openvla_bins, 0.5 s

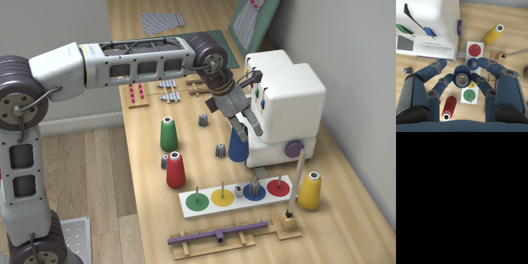R 116 -15 1123, 40 57 71, 34 63 -70, 56, tips 18 -36 147, 18 36 147, -18 25 151, -18 -25 151. Camera 944, -1 -75 -66

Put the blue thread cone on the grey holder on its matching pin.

160 157 121 127 133 132 113 128 128 128 128 128 128 128 128 128 128 128 128
